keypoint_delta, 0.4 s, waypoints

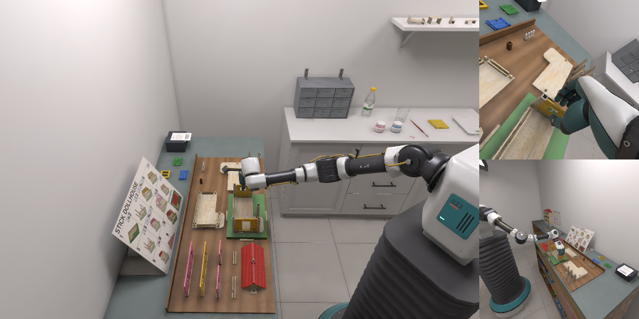R 16 1005 1034, -3 100 -4, -8 4 100, 25, tips 16 27 124, 21 69 124, 5 67 124, -13 71 122, -28 73 109. Base. Camera 1119, 0 63 77, 100 0 0

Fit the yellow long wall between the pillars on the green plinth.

R500493500500499495499500506t499496500i500500500m499503502r500500500l500499500 B500500500
